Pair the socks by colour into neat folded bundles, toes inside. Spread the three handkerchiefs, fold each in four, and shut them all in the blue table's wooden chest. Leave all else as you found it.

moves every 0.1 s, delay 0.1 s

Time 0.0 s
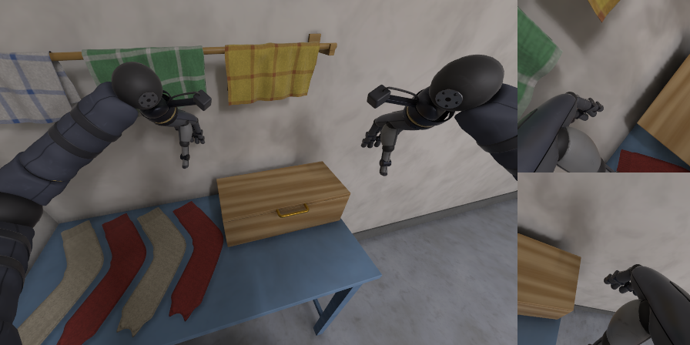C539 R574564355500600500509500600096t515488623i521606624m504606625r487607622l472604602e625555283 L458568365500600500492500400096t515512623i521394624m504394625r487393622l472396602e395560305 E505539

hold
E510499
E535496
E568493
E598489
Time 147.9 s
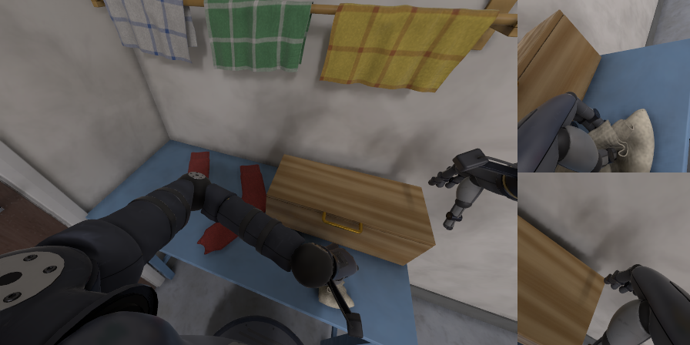C548 R596584326500600500526500596096t515488623i521606624m504606625r487607622l472604602e639560243 L547636297500600500414500450011t513471625i520445626m504445626r487450623l473450609e455591325 E516549

E423531
E451520
hold
hold
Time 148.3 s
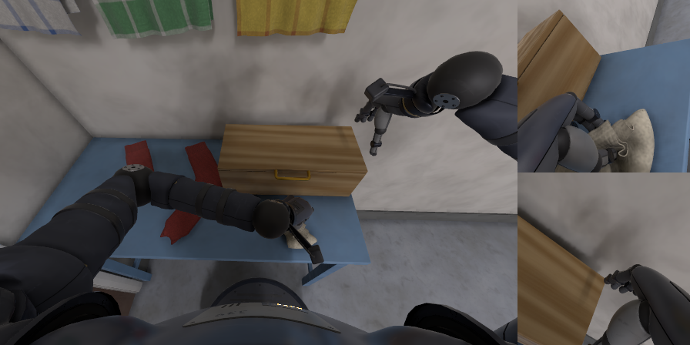C554 R569583349500600500501500600096t515488623i521606624m504606625r487607622l472604602e632558280 L529635308500600500430500429011t513471625i520445626m504445626r487450623l473450609e433590311 E501555

hold
hold
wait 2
L500500500
hold
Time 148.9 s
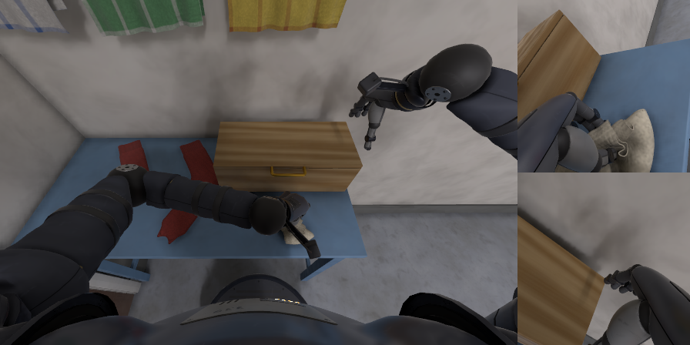C554 R568582349500600500500500600096t515488623i521606624m504606625r487607622l472604602e632558281 L528635308500600500430500428011t513471625i520445626m504445626r487450623l473450609e432590310 E500555

hold
hold
L500500500
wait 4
Lt502486496i500505498m500500499r500497500l498495501
Lt502503499i501488501m500487501r499482501l496482503
Lt502519499i501472500m500475500r499472500l498468501
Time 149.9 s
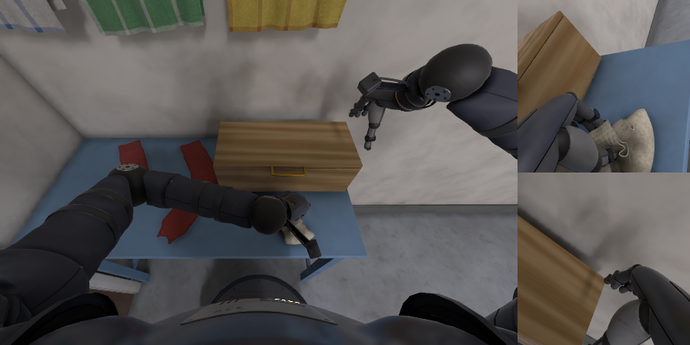C554 R568582349500600500500500600096t515488623i521606624m504606625r487607622l472604602e632558281 L528634308500600500430500428013t514471625i521443626m504443626r486447623l472448610e432590310 E500555

Lt501523500i500476500m500472499r500473499l501471500
Lt500523499i500479498r502484498l502481498
Lt500515499i500491499r502489498l502490498
Lt500504499l502494498
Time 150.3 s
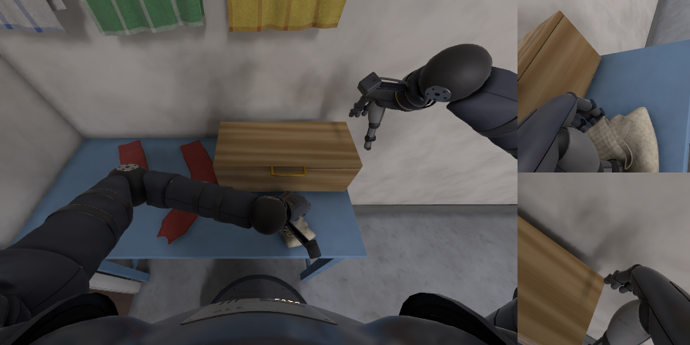C554 R568583349500600500500500600096t515488623i521606624m504606625r487607622l472604602e632558281 L528635308500600500430500428065t515495624i521415626m504414625r487418622l471414610e432590310 E500555

Lt500498500
Lt500496501
Lr500499500
Lt500498500
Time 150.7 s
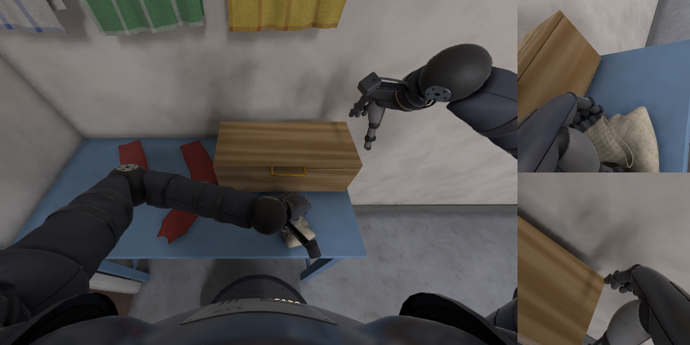C554 R568583349500600500500500600096t515488623i521606624m504606625r487607622l472604602e632558281 L528635308500600500430500428067t515495625i521413626m504413625r488413621l473412610e432590310 E500555

hold
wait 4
L499491499500501500500t500498500i500501500m500502500r500502500l499499500
L498482497501502500500t500489500i500509500m500510500r500510500l499507500
L496478496501505500500t500487500i500511500m500512500r500512500l499509500
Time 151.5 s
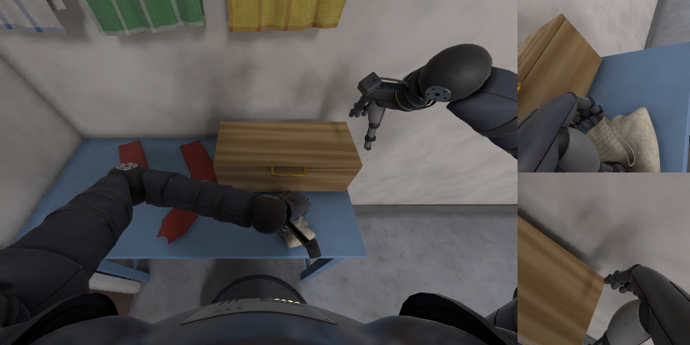C554 R568583349500600500500500600096t515488623i521606624m504606625r487607622l472604602e632558281 L528632308500600500430500429064t515492624i521413626m504414625r488413621l473412610e432589310 E500555

L492479496500508500500t500488500i500511500m500512500r500512500l500509499
L482483497500513500500t500501500i500501500m500501500r500506500l500505499
L473488498500517500500t500492499i500505499m500502499r500505500l500505500
L468493499500515500500t500499500i500504500m500504500l500502500e457478495
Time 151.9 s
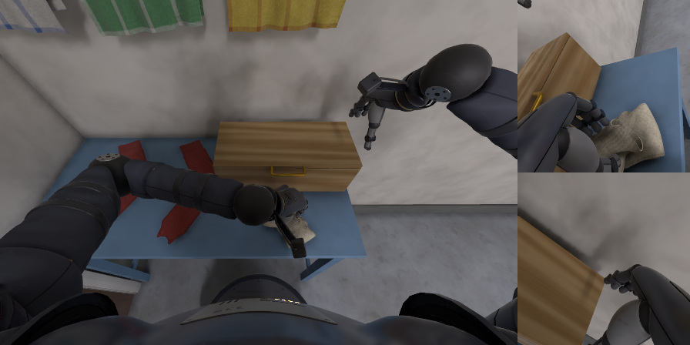C554 R568583349500600500500500600096t515488623i521606624m504606625r487607622l472604602e632558281 L520623306500600501417500444042t515482624i521424625m504424625r488427621l472424609e421581312 E500555

L467496499499512500500t500497500i500505500m500505500l500503500
L467498500499509500500t500498500i500501500m500500501r500503500l500503500
L467498501500507500500t501483496i500508498m500503499r500504500l500505500
L467499501500506500500t500498500i500502500m500501500r500500501l500501500
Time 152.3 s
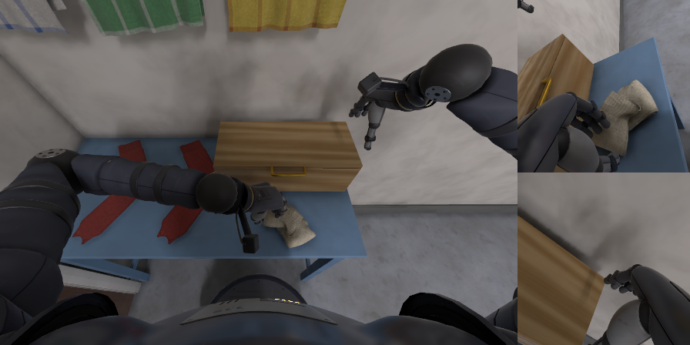C554 R568583349500600500500500600096t515488623i521606624m504606625r487607622l472604602e632558281 L506622306500600501410500457030t515474623i521430625m504428625r488431621l472428609e403573306 E500555

L466499502500505500500t500495499i500504499m500504499r500498500l500499500
L466499503499505500500t499508502i500497501m500500501
L466500504499505500500t500505501m500499500
L466500505500504501500
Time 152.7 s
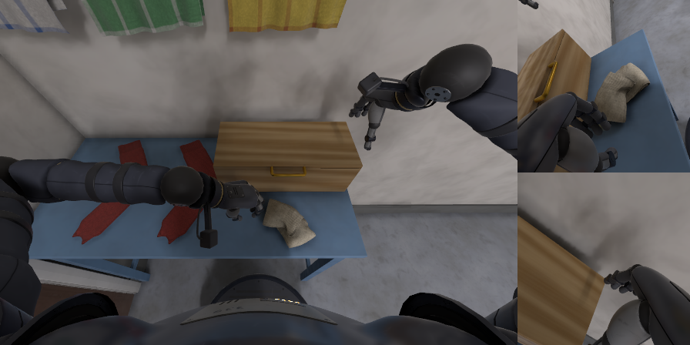C554 R568583349500600500500500600096t515488623i521606624m504606625r487607622l472604602e632558281 L491622307500600500407501464029t515475624i521430625m504430625r488429621l472428609e388566295 E500555

L466499505500503501500
L467499505500502500500e476483472
L468499506e478483472
L468499507
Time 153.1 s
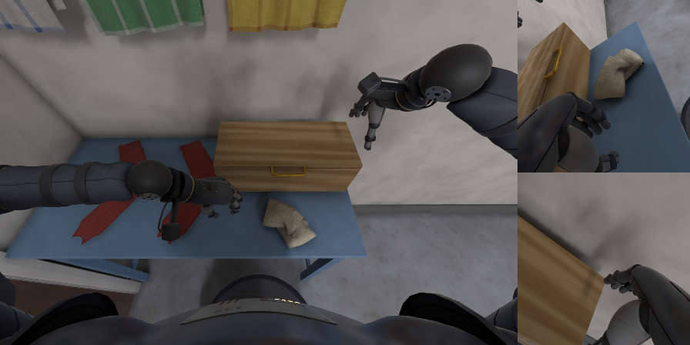C554 R568583349500600500500500600096t515488623i521606624m504606625r487607622l472604602e632558281 L476621309500600501406501467032t515476624i521430625m504429625r488429621l472428609e377559282 E500555

L469499508
L468497511500498500500
L466496513500496500500
L466496516500494500500
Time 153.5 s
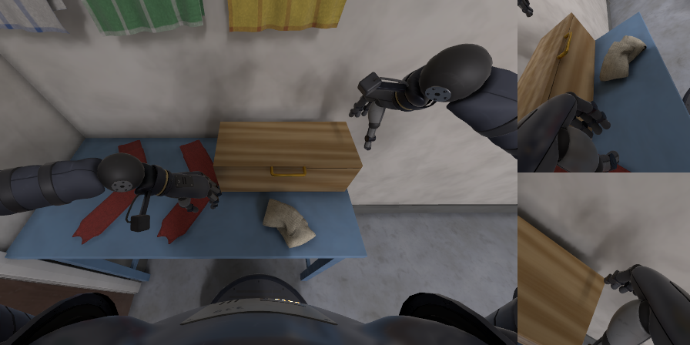C554 R568583349500600500500500600096t515488623i521606624m504606625r487607622l472604602e632558281 L461620314501600501407501464032t515476624i521430625m504429625r488429621l472428609e370554269 E500555

L467496519500492501500
L469495521499491501500
L472495522499490500500
L476496523500490500500
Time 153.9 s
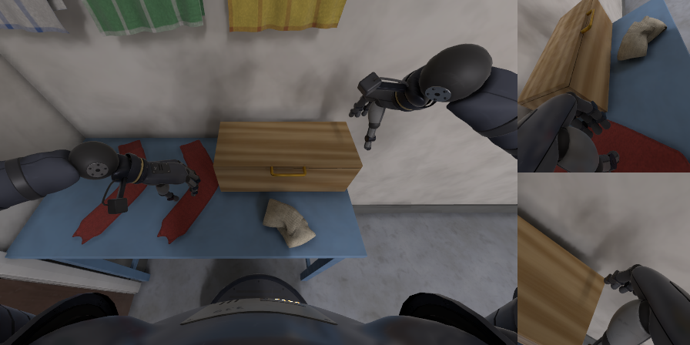C554 R568583349500600500500500600096t515488623i521606624m504606625r487607622l472604602e632558281 L447618323500600500412500452032t515476624i521430625m504429625r488429621l472428609e367552262 E500555

L481498524500490500500
L488499524500489500500
L493499524501489501500
L496499526501488501500
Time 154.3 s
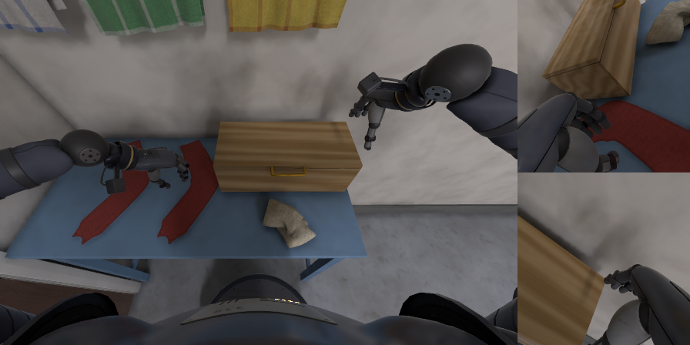C554 R568583349500600500500500600096t515488623i521606624m504606625r487607622l472604602e632558281 L441617333500600500421500438032t515476624i521430625m504429625r488429621l472428609e368552263 E500555

L497500527500486500500e505499516
L497500528500484500500
L497499530501484500500
L498500530500483500500
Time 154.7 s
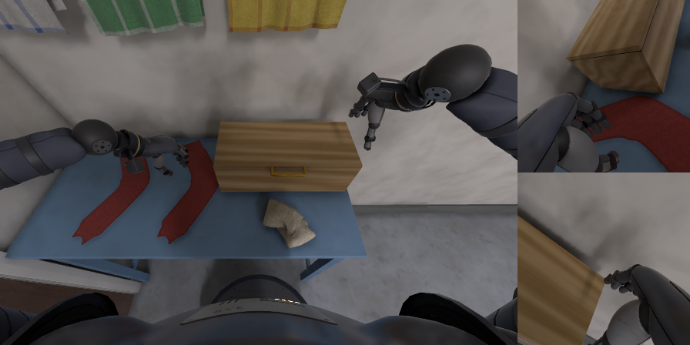C554 R568583349500600500500500600096t515488623i521606624m504606625r487607622l472604602e632558281 L440617346500600500438500422032t515476624i521430625m504429625r488429621l472428609e370552271 E500555

L498500530500483500500
L498500530501483500500
L499500530501483500500
L500501528500484500500
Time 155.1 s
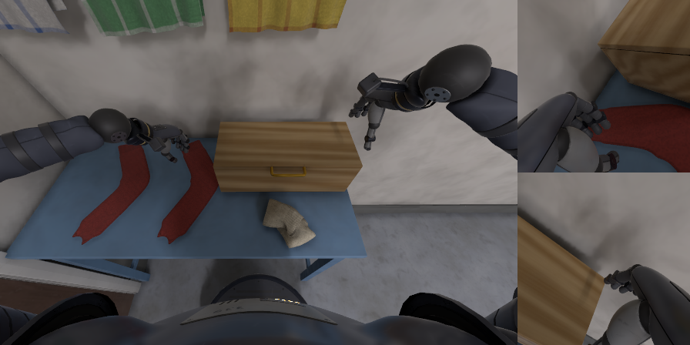C554 R568583349500600500500500600096t515488623i521606624m504606625r487607622l472604602e632558281 L439617360500600500460500408032t515476624i521430625m504429625r488429621l472428609e375554280 E500555

L501503527500485500500e514502523
L503509527500485501500
L505514527501485501500
L508520526501485500500
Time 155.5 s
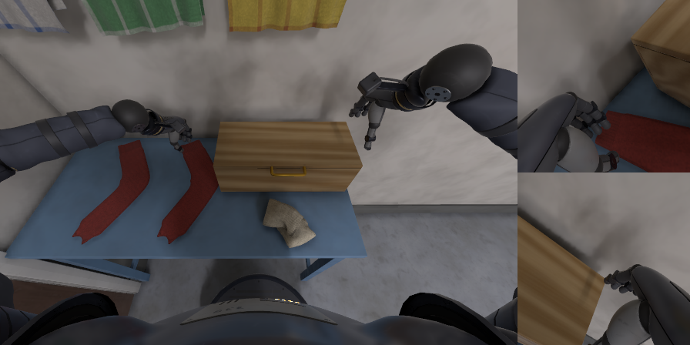C554 R568582349500600500500500600096t515488623i521606624m504606625r487607622l472604602e632558281 L440621372500600500483500401032t515476624i521430625m504429625r488429621l472428609e381557290 E500555

L509523524500486500500
L508520520500489500500
L506515514501492500500
L503508507
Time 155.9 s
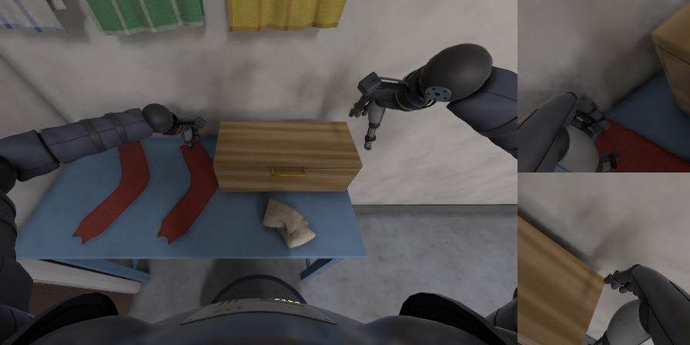C554 R568583349500600500500500600096t515488623i521606624m504606625r487607622l472604602e632558281 L443630381500600500500500400032t515476624i521430625m504429625r488429621l472428609e390562298 E500555

hold
L500499499500500500500
L500500499
hold
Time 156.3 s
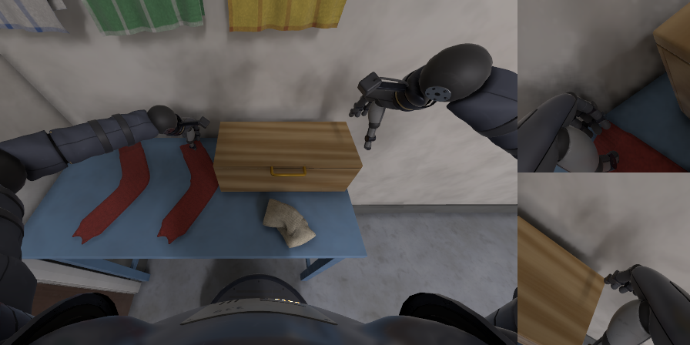C554 R568582349500600500500500600096t515488623i521606624m504606625r487607622l472604602e632558281 L443630382500600500501500400032t515476624i521430625m504429625r488429621l472428609e390563299 E500555

L500502500
L500504500
L499507500
L499508500
L499509500
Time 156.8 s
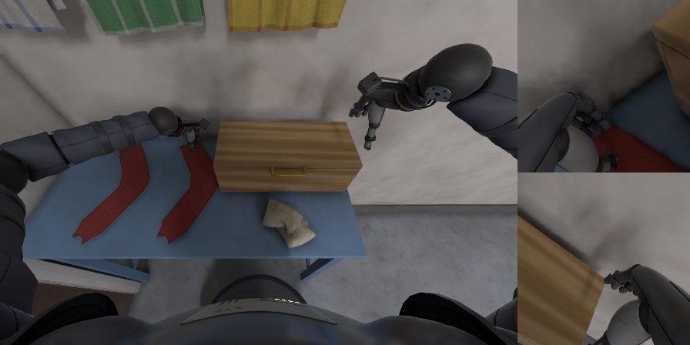C554 R568582349500600500500500600096t515488623i521606624m504606625r487607622l472604602e632558281 L443633382500600500501500400032t515476624i521430625m504429625r488429621l472428609e391564299 E500555

L499508500
L499507499
L499505499
hold
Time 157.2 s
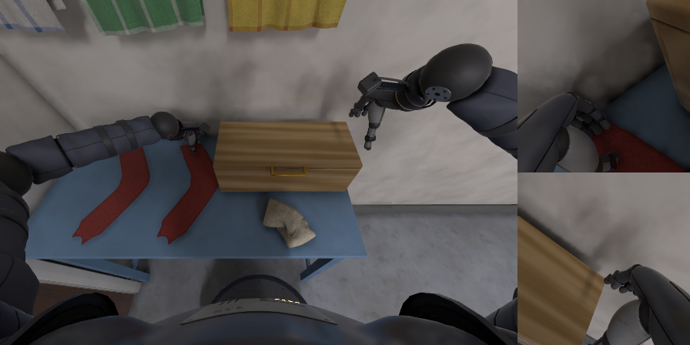C554 R568582349500600500500500600096t515488623i521606624m504606625r487607622l472604602e632558281 L443636381500600500501500400032t515476624i521430625m504429625r488429621l472428609e391566298 E500555

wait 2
L500500500
L500502500
L500503500
L500502500
